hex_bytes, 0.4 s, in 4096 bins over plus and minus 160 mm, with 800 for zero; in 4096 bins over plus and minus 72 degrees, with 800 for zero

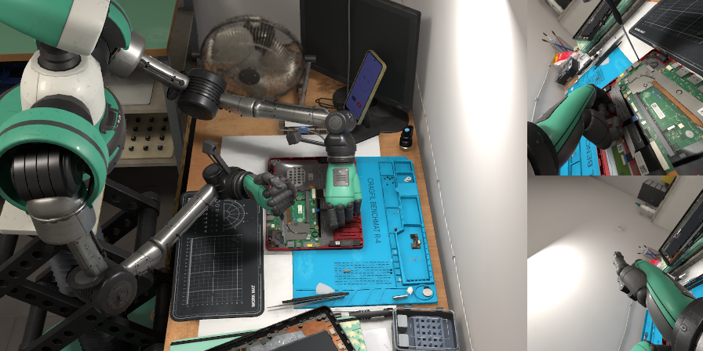R 22 1030 1100, 94 -33 6, 3 -10 -99, 0, tips 54 100 77, 23 46 56, 5 45 53, -13 42 46, -28 41 44. L 86 1237 1176, 0 100 1, 3 -1 100, 1, tips 18 -35 106, 18 -59 107, 7 -44 74, -10 -40 65, -21 -39 59. Base. Camera 1246, -4 68 73, 100 6 0

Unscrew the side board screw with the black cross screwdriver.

80E79A7F990E81F85BFFF800800800800800800800800800800800800800800800800800800800800800F7580080080080180F807800800800800800800800800800800800800
